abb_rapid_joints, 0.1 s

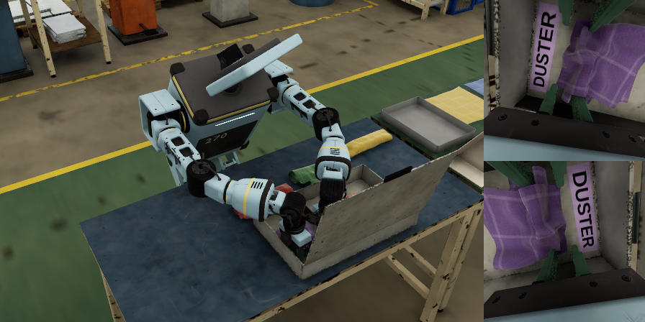R joints 117 7 -89 48 88 -82 -50, 675 -65 28, 7 9 -99, 100 0 7, 28. L joints 124 3 -106 46 104 -74 -51, 674 50 29, 7 -8 -99, -100 2 -7, 28. Torso joints 341. Base. Camera 1553 -793 1272, -68 41 -61, 52 86 -1
T_ROB_R: MoveAbsJ [117.4,6.9,-88.6,47.7,87.7,-81.5,-49.6], vmax, fine, tool0;
T_ROB_R: g_MoveTo 28.0;
T_ROB_L: MoveAbsJ [124.4,3.3,-106.3,45.5,104.1,-74.5,-50.6], vmax, fine, tool0;
T_ROB_L: g_MoveTo 27.8;
Set_torso [340.5];
Set_base [0.0,0.0,0.0];

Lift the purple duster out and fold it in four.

T_ROB_R: MoveAbsJ [118.7,7.4,-89.9,48.8,88.4,-80.5,-48.9], vmax, fine, tool0;
T_ROB_L: MoveAbsJ [125.2,3.5,-106.2,46.3,103.5,-74.1,-50.0], vmax, fine, tool0;
Set_base [0.1,0.0,0.0];
